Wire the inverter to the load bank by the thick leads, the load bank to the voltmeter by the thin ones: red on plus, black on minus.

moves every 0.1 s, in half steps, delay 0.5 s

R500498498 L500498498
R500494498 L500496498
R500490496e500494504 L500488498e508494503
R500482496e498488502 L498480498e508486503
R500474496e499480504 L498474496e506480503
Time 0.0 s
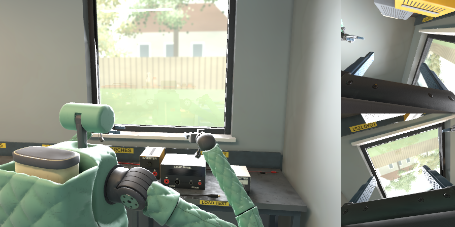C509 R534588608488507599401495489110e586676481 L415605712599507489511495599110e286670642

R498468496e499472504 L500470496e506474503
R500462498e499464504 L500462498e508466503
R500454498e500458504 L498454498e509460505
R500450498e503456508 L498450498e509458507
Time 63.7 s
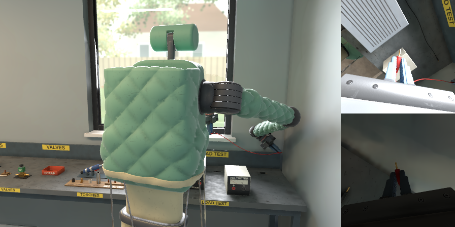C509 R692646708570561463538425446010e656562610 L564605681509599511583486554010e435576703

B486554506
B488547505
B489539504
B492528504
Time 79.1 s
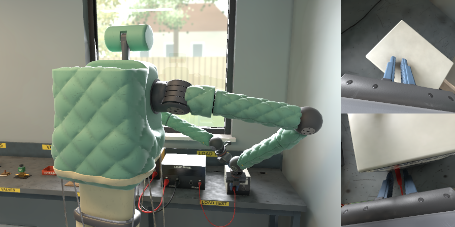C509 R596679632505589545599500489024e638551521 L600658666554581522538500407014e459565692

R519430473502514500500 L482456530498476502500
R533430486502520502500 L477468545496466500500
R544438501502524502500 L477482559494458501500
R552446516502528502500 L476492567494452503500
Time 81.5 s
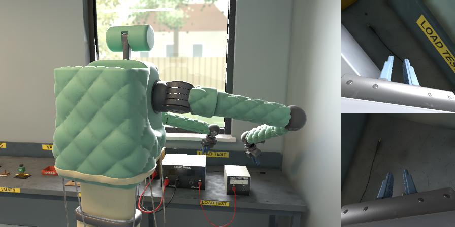C509 R648658688540587527538511408024e636555558 L559654732473589537580499560024e451571695

R539520572502528502500 L417534498500452502500
R536516562504526500500 L426532491500458502500
R531512553504522500500 L436528488500464500500
R523506536502516500500 L452520488500474500500e491532489
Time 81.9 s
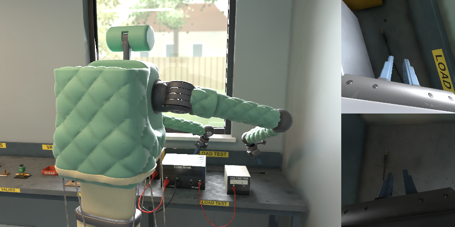C509 R657663704545587520518513403024e632560574 L546659738462589525556500583024e447575696

R513502521500510498500 L470512490500482502500
R505498507 L487504494
hold
R500496496502500500500 L498498496
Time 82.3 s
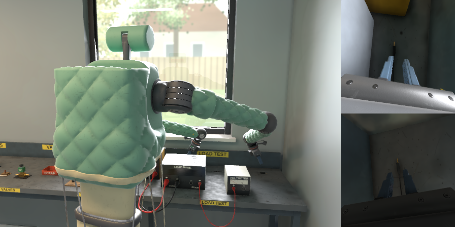C509 R666668720547588512497515401024e622567594 L529666738455589511524500597024e436581697

hold
hold
hold
hold
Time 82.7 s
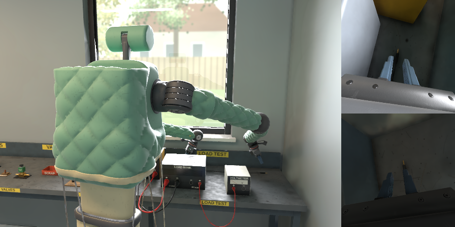C509 R669669724548588509491515402024e617570603 L524669736454588506513500599024e431586697

L496496499
L496496499
hold
hold
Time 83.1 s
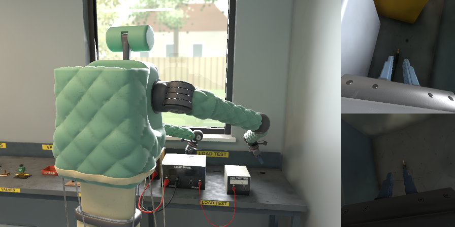C509 R669670724547588510491516402024e617570603 L524669736454588506513500599024e431586697

hold
R500504498496500500500 L496508499500498498500
R501516496492500501500 L492520499
R503534494488500501500 L488536501500496498500
R509546491486500502500 L488548501500496498500
R507554491484500502500 L488556499500496498500
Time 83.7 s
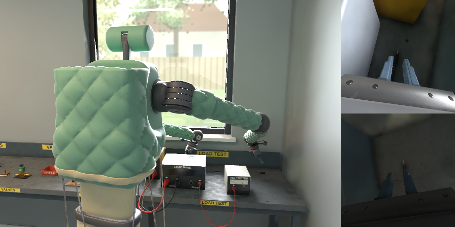C509 R669670724547588510491516402024e617570603 L523669736454588506513500599024e431586697

R507550489486500502500 L488556499500496498500
R501536490490500501500 L490544499
R497524490 L494528499
R493512493 L496516499502500500500
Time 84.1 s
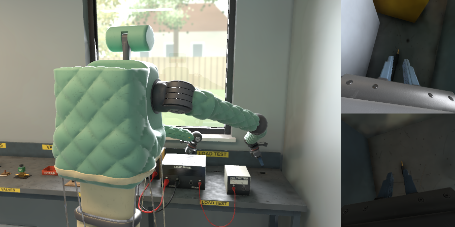C509 R670676723546589504491509401024e611574610 L522676737455589504510500599024e431589696

R495502493 L498508496
hold
hold
hold
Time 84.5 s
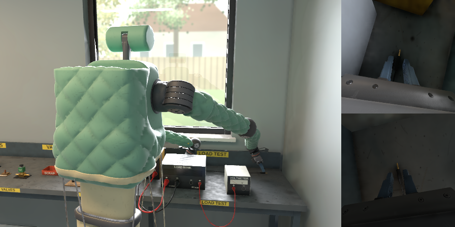C509 R672687722545589495490500400024e601581619 L521687737455589503508501600024e433593693

R493490495500500500476 L498498498500500500476
hold
R495490495 L498496498
hold
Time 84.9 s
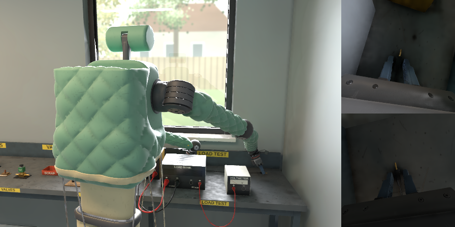C509 R672689722545589495490500400024e600582620 L520689737455589504508500600024e433594692

hold
hold
hold
hold
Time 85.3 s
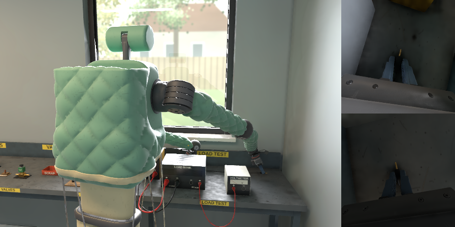C509 R672689722545589495490499400010e600582620 L520689737455589504508500600010e433594692

R493482495 L498486498
R491472495 L500474498
R491458489500498500500 L500452500500502496500
R485446480500496502500 L498430502499506494500
R482434472503492506500 L495406507499508492500e482472520
R479428464503488506500 L497392506499510490500
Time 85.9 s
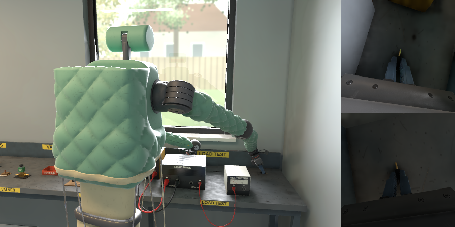C509 R672689722545589495490499400010e600581619 L520689737455589504508500600010e433594692

R478424454501486506500 L495384509499514488500
R476426451501486508500 L493382505499516488500
R475424447501484508500 L492380501500518486500
R473424441499482508500 L493380493498520486500
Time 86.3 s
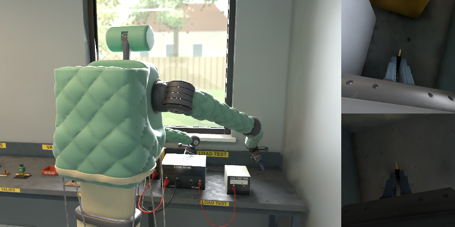C509 R670679719544590497494500400010e612574608 L521674738459591505512500599010e426588698

R472422439499480508500 L494384481499522488500e470462518
R470418433501478508500 L492382471498524486500
R469422425501474508500 L490392455499526488500
R468422421499472508500 L489398441501530488500
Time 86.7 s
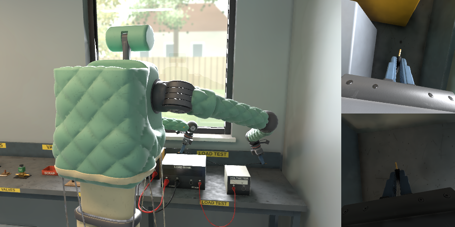C509 R666665710540592503504501400010e623566593 L520652739467594509523498597010e417580704

R468428417499470506500 L489416425501532490500
R467436413499468506500 L487430413499534490500
R469448411499466504500 L486448401501534492500
R469458413498466502500 L485468393501534496500
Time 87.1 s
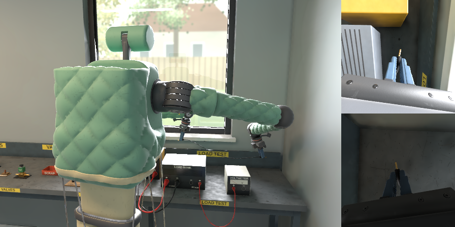C509 R659646694534594510522503403010e635553566 L519624733481597514542495591010e402567710

R471470413500466502500 L484486385502536498500e498514496
R473482415500468502500 L484502383502536500500
R476494416500468500500 L484518383504532501500
R476504420500468498500 L484530387504532501500
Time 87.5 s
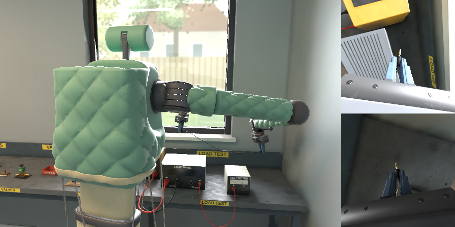C509 R652633676527595517545503411010e639545543 L516608714493598519563490577010e394562712

R475514425502470498500 L485542393504532503500
R475522427502470498500 L485552395507530505500
R473532429502470498500 L488562399507530505500
R471540431504470498500 L492570404507530505500
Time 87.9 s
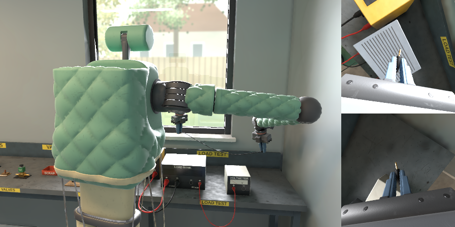C509 R646629657522595523565504424010e639540522 L513608689499597523581487557010e392564711

R470546435503470496500 L495576414509528507500
R466554436503470496500 L498584420509530507500
R462562440505472495500 L503592429511530507500
R461566446506472497500 L509594442511528509500
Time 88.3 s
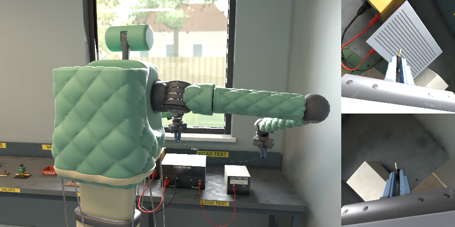C509 R641634641517594529581503442010e637536506 L510620666502596527593488536010e398570710

R456574451506472497500 L516600454511528509500e559540475
R450578454505472495500 L522604465511528507500e557542471
R451570462505476495500 L523594477509524507500
R456560469506480497500 L522580485507520505500
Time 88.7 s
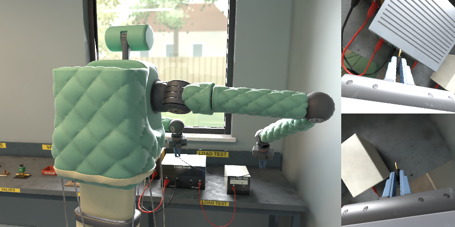C509 R634647627513592536592502461010e634533497 L511639649504594534599491513010e409578706

R467542480504486498500 L517556492506514503500
R478526487502492498500 L509534495504508501500
R487510494500496500500 L502514498502504500500
L500500498
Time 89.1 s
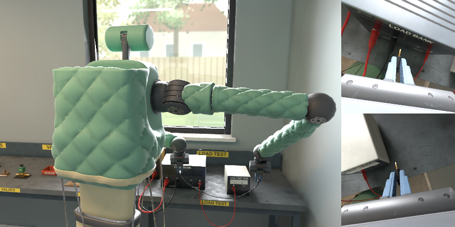C509 R625664617508590542598500481010e634535496 L516661641505591541600498493010e421586700

hold
R498496498
hold
hold
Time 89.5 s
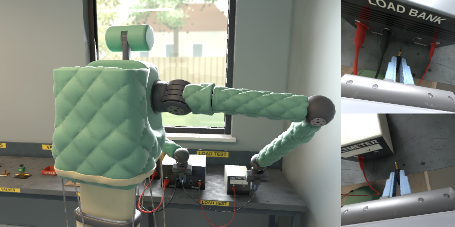C509 R620671614505590544599500489010e634537498 L519671640507590544599500485010e425588698

hold
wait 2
R490502503 L504502501
R485508508 L513508504
R476514517 L524516511
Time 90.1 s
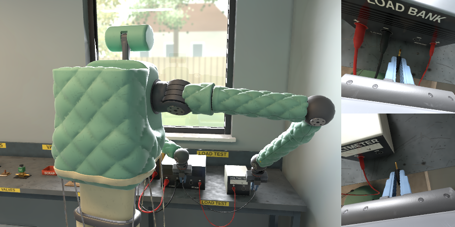C509 R620671614505590544599500489010e634537498 L519670640507590544599500485010e425588698

R469520524 L532522516
R463524527e510532549 L537526520
R465524526e510526551 L537526520500502500500
R473516524e507524541 L528518517
R480512515 L516510516
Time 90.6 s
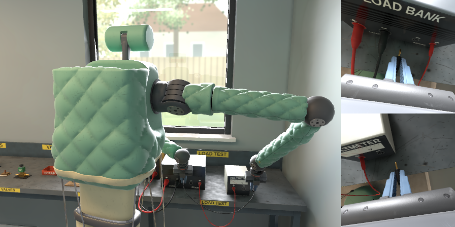C509 R619672615505590544599500489010e634538499 L520672640507590544599500485010e426588698

R489504507 L506504515
R495498507 L502500514
R497496504 L501498512
R499496504 L499496512
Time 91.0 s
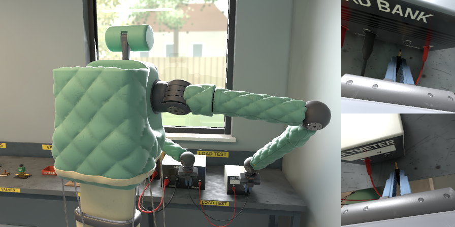C509 R611678622505590544599500489010e636544509 L530678645507590544599500484010e432589695

R498498502 L499496508
L499496506
L498496502
hold
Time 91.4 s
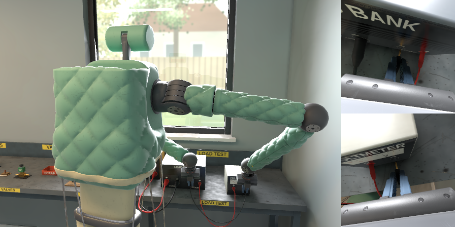C509 R610679625505590544599500489010e637546511 L531680648507590544599500484010e431589695

hold
hold
hold
hold
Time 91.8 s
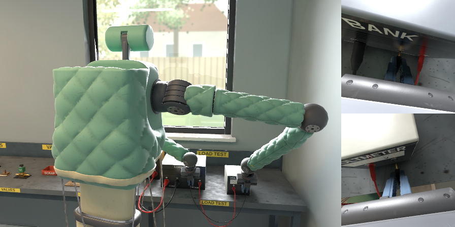C509 R610680625505590544599500489010e637546511 L532680650507590543599500484010e431589696

hold
L499496510502500500500
L500496518504500500500
L500496520
L500496520504500500500
L501496524
L501496524
R496498500 L500496520
hold
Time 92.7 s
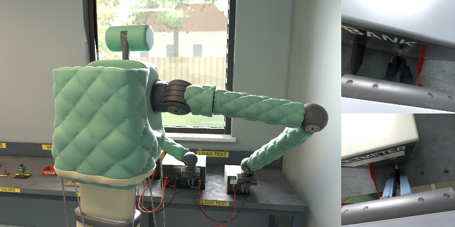C509 R610680625505590544599500489010e637546511 L532680652507590544599500484010e431588696

hold
hold
L499496508
L498496500502498500500
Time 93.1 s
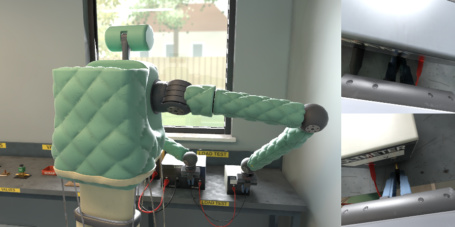C509 R610680625505590544599500489010e637546512 L532680653507590543599500484010e430587697

L498496496
L497496494
Le503510494
hold
hold
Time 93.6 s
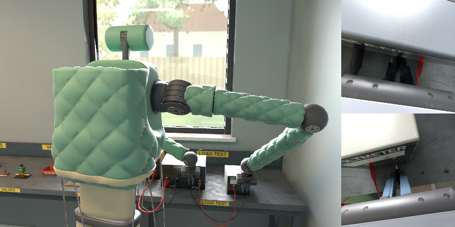C509 R610680625505590544599500489010e637546512 L532680653506590543599500484010e430587697

hold
L498496496500500500514
hold
L498498498
